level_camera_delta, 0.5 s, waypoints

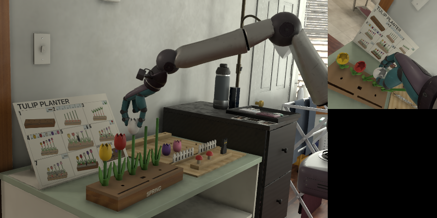R -86 270 1245, 0 100 0, -83 0 56, 29, tips 15 24 124, 23 69 125, 6 68 125, -10 43 56, -22 42 51. Base. Camera 495, 1 17 98, 100 -5 0

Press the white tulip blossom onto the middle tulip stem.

R501502501500500500485t502523493i499487496m500490496r500500500l500500500 B500500500
